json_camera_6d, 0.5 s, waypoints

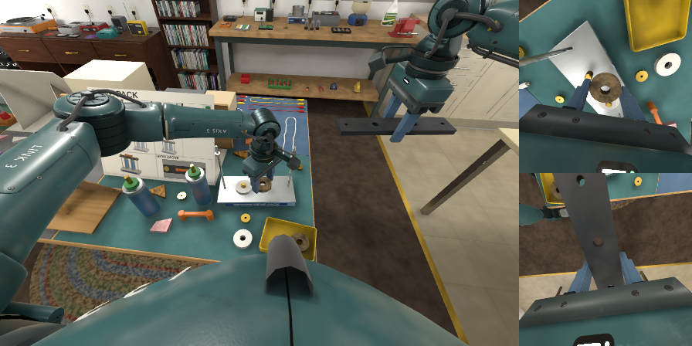R 293 -99 452, 1 66 75, -1 -75 66, 47. L 10 30 614, 0 65 76, -69 55 -47, 53. Base. Head 6 49. Camera 1379, 0 -66 -75
{"right": {"position": [0.293, -0.099, 0.452], "rotation": [-1.000, 0.012, -0.003, -0.011, -0.754, 0.657], "gripper": 0.047}, "left": {"position": [0.010, 0.030, 0.614], "rotation": [0.721, 0.530, -0.446, -0.693, 0.550, -0.466], "gripper": 0.053}, "base": [0.000, 0.000, 0.000], "head": [0.101, 0.852]}

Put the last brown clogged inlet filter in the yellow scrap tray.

{"right": {"position": [0.293, -0.099, 0.451], "rotation": [-1.000, 0.013, -0.003, -0.011, -0.754, 0.656], "gripper": 0.036}, "left": {"position": [0.046, 0.141, 0.552], "rotation": [0.665, 0.570, -0.482, -0.747, 0.501, -0.437], "gripper": 0.042}, "base": [0.000, 0.000, 0.000], "head": [0.101, 0.851]}
